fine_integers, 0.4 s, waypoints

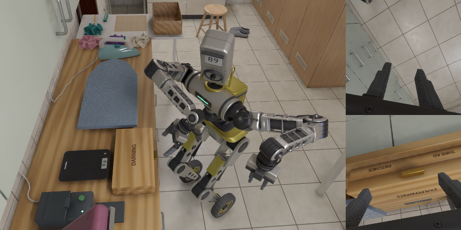R 384 65 114, 50 -32 -80, 54 84 0, 110. L 248 468 176, 0 0 -100, -26 97 0, 40. Base. Camera 888 737 1128, -45 -56 -70, -80 61 3
38428,6485,11387,7036,24179,-2338,10994,24758,46821,17576,-4114,31127,-26,4009,0,0,0

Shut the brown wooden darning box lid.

36890,6093,13698,7359,25033,-1977,11000,24759,46823,17574,-4113,31126,-22,4009,0,-2,1
